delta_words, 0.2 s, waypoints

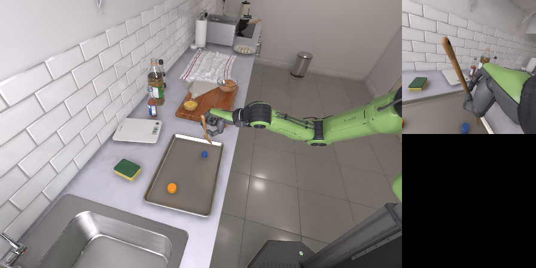R 47 530 573, -50 86 -6, -58 -28 77, 1, tips 18 34 107, 20 54 107, 7 45 62, -10 43 55. Camera 698, 4 69 72, 100 -6 0

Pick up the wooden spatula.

R right 1 down 5 near 2 tipnear 1 cw 1 tipright 1 close 1t501506497i501492495m500500501r500500500
